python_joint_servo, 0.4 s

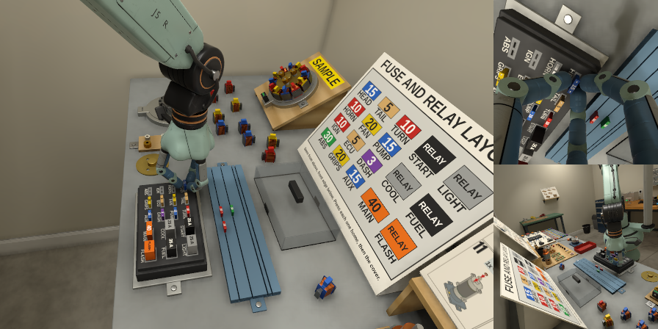R joints -35 29 102 -3 45 42, 377 288 55, -7 1 -100, 99 -9 -7, 9, tips 0 -14 144, 9 9 144, -8 8 144. Torso joints 270. Base. Camera 311 -172 520, 29 69 -66, 95 -31 9
arm.servo_j([-0.609, 0.506, 1.782, -0.049, 0.791, 0.735])
arm.gripper.move(0.009)
arm.move_thumb(0.000, -0.014, 0.144)
arm.move_index(0.009, 0.009, 0.144)
arm.move_middle(-0.008, 0.008, 0.144)
torso.move(0.270)
base.move(0.000, 0.000, 0.000)

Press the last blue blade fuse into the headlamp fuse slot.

arm.servo_j([-0.612, 0.474, 1.773, -0.047, 0.832, 0.735])
arm.gripper.move(0.017)
arm.move_thumb(0.000, -0.017, 0.146)
arm.move_index(0.015, 0.009, 0.146)
arm.move_middle(-0.014, 0.009, 0.146)
